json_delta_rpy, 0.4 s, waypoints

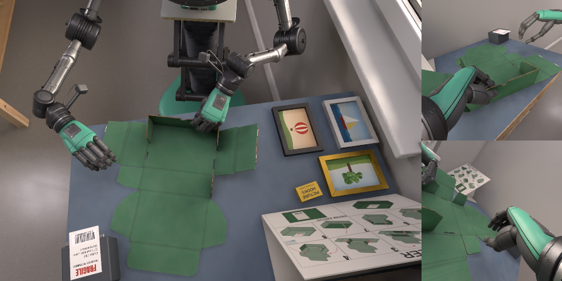R 648 -198 920, 35 48 -80, 47 65 60, 23, tips 15 28 124, 21 66 125, 4 66 125, -12 67 122, -28 69 109. L 494 33 884, 3 -51 -86, -99 11 -10, 0, tips 17 -44 123, 21 -56 125, 3 -54 125, -12 -53 121, -28 -53 109. Base. Camera 881 113 1626, -40 -3 -92, -8 100 0

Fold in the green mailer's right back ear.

{"right": {"position": {"x": 29.3, "y": -10.5, "z": -59.5}, "rotation": {"roll": 4.1, "pitch": -3.2, "yaw": 0.8}, "grip": 0.25, "thumb": {"thumb_x": 0.0, "thumb_y": -1.4, "thumb_z": 0.3}, "index": {"index_x": 0.0, "index_y": -0.9, "index_z": -0.8}, "middle": {"middle_x": 0.0, "middle_y": 0.4, "middle_z": 0.1}, "ring": {"ring_x": 0.0, "ring_y": 0.5, "ring_z": 0.0}, "little": {"little_x": 0.0, "little_y": 0.3, "little_z": 0.0}}, "left": {"position": {"x": 8.4, "y": -1.2, "z": 58.2}, "rotation": {"roll": -0.1, "pitch": 0.0, "yaw": -0.3}, "thumb": {"thumb_x": 5.6, "thumb_y": -38.5, "thumb_z": -25.8}, "index": {"index_x": -2.2, "index_y": 24.0, "index_z": -12.1}, "middle": {"middle_x": 1.7, "middle_y": 12.1, "middle_z": -5.9}, "ring": {"ring_x": 0.2, "ring_y": 4.7, "ring_z": -2.8}, "little": {"little_x": 0.8, "little_y": 0.7, "little_z": -0.8}}, "base": {"forward": 0.2, "left": 0.0, "turn_left": 0.0}}
